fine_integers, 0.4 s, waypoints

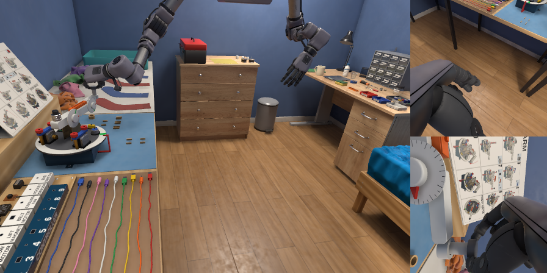R 155 -732 211, -72 -25 -65, 15 -97 20, 12, tips 14 28 124, 22 63 125, 5 45 62, -12 43 55, -28 40 51. L 180 211 269, -53 -26 -81, -77 55 32, 96, tips 15 12 123, 26 -105 124, 5 -106 125, -16 -106 122, -40 -102 103. Base. Camera 1362 -468 568, -86 20 -46, 20 98 5
15458,-73226,21059,26482,913,-11722,1166,1441,2751,12395,2190,6329,12538,500,4504,6249,-1175,4255,5546,-2772,4003,5063,17988,21095,26852,12499,-21784,-482,9600,1504,1199,12309,2592,-10543,12443,500,-10620,12530,-1612,-10634,12168,-3973,-10203,10318,0,0,0

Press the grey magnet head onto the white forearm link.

15481,-73248,21993,26468,906,-11720,0,1829,4127,12015,2101,5058,12080,500,4425,6303,-1165,4259,5540,-2731,3930,5113,17986,21071,26852,12552,-21748,-474,9600,1500,1194,12310,2592,-10540,12445,500,-10616,12531,-1612,-10633,12168,-3972,-10201,10319,2,66,-7
